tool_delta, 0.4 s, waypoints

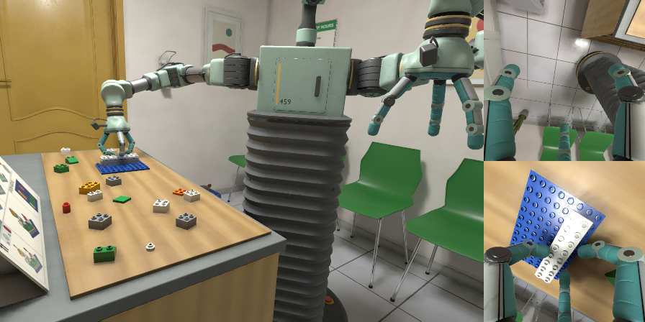R -444 258 1036, 12 98 -15, -55 20 81, 46, tips 0 -32 133, 27 15 132, -26 16 133. L 318 49 486, 0 100 0, -98 0 22, 142, tips 0 82 147, 71 -41 147, -71 -41 147. Base. Camera 298, 1 23 97, 100 -6 0

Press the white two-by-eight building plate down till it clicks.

R499498492498500500503t500501500i501501500m498501500 L500499500500500500500 B500500501
